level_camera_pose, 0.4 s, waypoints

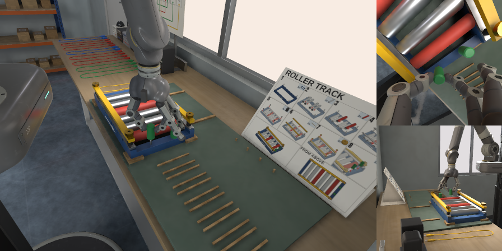R -85 425 576, 1 100 0, 99 -1 -12, 19, tips 0 -23 175, 30 94 177, 0 20 177, -30 103 173. Base. Camera 1363, 5 58 81, 100 -8 0
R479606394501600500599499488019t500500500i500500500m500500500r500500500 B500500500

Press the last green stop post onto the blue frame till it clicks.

R478608394502600498599498488004t500521492m500467484r500506496
